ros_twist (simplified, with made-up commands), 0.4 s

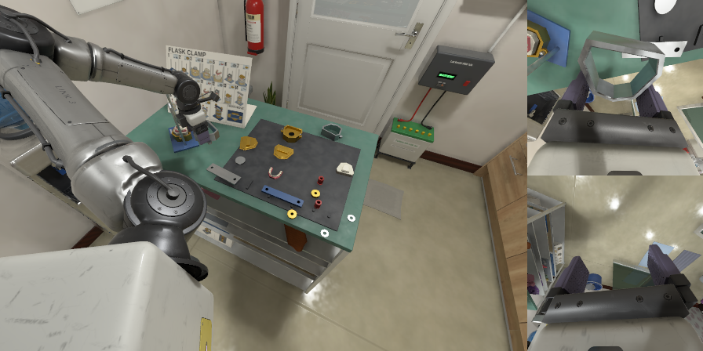R 479 -336 299, 0 0 -100, 0 -100 0, 94. L 8 672 169, 0 0 -100, 53 -85 0, 75. Base. Head 83 53. Camera 169 74 676, 7 60 -80, 99 -12 0

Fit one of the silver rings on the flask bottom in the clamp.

right_twist: {linear: {x: 0.000, y: 0.000, z: 0.000}, angular: {x: 0.00, y: 0.00, z: 0.00}}
right_gripper: {position: 0.094}
left_twist: {linear: {x: -0.255, y: 0.037, z: 0.022}, angular: {x: -0.01, y: 0.00, z: -0.23}}
left_gripper: {position: 0.065}
cmd_vel: {linear: {x: 0.000, y: 0.000}, angular: {z: 0.000}}
head: {pan: 0.00, tilt: 0.00}
